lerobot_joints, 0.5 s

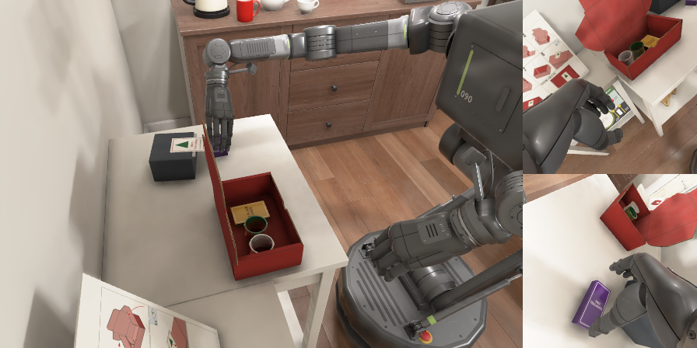R joints 75 37 -57 45 101 -81 -94, 623 -303 835, 21 0 -98, -2 100 0, 96, tips 15 -11 123, 21 103 125, 4 105 125, -13 105 122, -27 100 105. L joints 37 66 -23 131 67 -75 38, 410 240 916, -4 -17 -99, -97 26 0, 34, tips 15 -22 125, 21 -72 126, 4 -72 126, -12 -72 122, -27 -74 109. Torso joints 234. Base. Camera 736 518 1444, -20 -71 -68, -96 27 0
{"right_j1.pos": 74.9, "right_j2.pos": 37.0, "right_j3.pos": -56.8, "right_j4.pos": 45.5, "right_j5.pos": 101.2, "right_j6.pos": -81.4, "right_j7.pos": -94.4, "right_grip.pos": 100, "right_thumb_x.pos": 15.3, "right_thumb_y.pos": -10.8, "right_thumb_z.pos": 123.5, "right_index_x.pos": 21.4, "right_index_y.pos": 102.9, "right_index_z.pos": 125.2, "right_middle_x.pos": 3.8, "right_middle_y.pos": 104.9, "right_middle_z.pos": 125.3, "right_ring_x.pos": -12.8, "right_ring_y.pos": 104.9, "right_ring_z.pos": 121.7, "right_little_x.pos": -27.4, "right_little_y.pos": 100.0, "right_little_z.pos": 104.5, "left_j1.pos": 36.9, "left_j2.pos": 66.4, "left_j3.pos": -23.2, "left_j4.pos": 131.4, "left_j5.pos": 66.7, "left_j6.pos": -75.2, "left_j7.pos": 38.3, "left_grip.pos": 36, "left_thumb_x.pos": 15.4, "left_thumb_y.pos": -22.2, "left_thumb_z.pos": 124.6, "left_index_x.pos": 20.8, "left_index_y.pos": -71.6, "left_index_z.pos": 125.7, "left_middle_x.pos": 4.1, "left_middle_y.pos": -71.9, "left_middle_z.pos": 125.9, "left_ring_x.pos": -12.4, "left_ring_y.pos": -71.6, "left_ring_z.pos": 121.9, "left_little_x.pos": -27.0, "left_little_y.pos": -74.4, "left_little_z.pos": 109.0, "t1.pos": 234.3, "forward.pos": 0.0, "left.pos": 0.0, "turn_left.pos": 0.0}

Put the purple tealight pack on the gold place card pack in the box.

{"right_j1.pos": 72.4, "right_j2.pos": 35.2, "right_j3.pos": -55.9, "right_j4.pos": 39.3, "right_j5.pos": 100.9, "right_j6.pos": -80.1, "right_j7.pos": -100.6, "right_grip.pos": 100, "right_thumb_x.pos": 15.1, "right_thumb_y.pos": -10.5, "right_thumb_z.pos": 123.9, "right_index_x.pos": 21.4, "right_index_y.pos": 104.2, "right_index_z.pos": 125.1, "right_middle_x.pos": 3.8, "right_middle_y.pos": 104.4, "right_middle_z.pos": 125.3, "right_ring_x.pos": -12.8, "right_ring_y.pos": 104.5, "right_ring_z.pos": 121.7, "right_little_x.pos": -28.4, "right_little_y.pos": 102.7, "right_little_z.pos": 103.2, "left_j1.pos": 36.9, "left_j2.pos": 66.4, "left_j3.pos": -23.2, "left_j4.pos": 131.4, "left_j5.pos": 66.8, "left_j6.pos": -75.2, "left_j7.pos": 38.3, "left_grip.pos": 36, "left_thumb_x.pos": 15.3, "left_thumb_y.pos": -22.4, "left_thumb_z.pos": 124.6, "left_index_x.pos": 20.9, "left_index_y.pos": -71.5, "left_index_z.pos": 125.7, "left_middle_x.pos": 4.1, "left_middle_y.pos": -71.9, "left_middle_z.pos": 125.9, "left_ring_x.pos": -12.4, "left_ring_y.pos": -71.5, "left_ring_z.pos": 122.0, "left_little_x.pos": -27.1, "left_little_y.pos": -74.2, "left_little_z.pos": 109.0, "t1.pos": 234.3, "forward.pos": 0.0, "left.pos": 0.0, "turn_left.pos": 0.0}
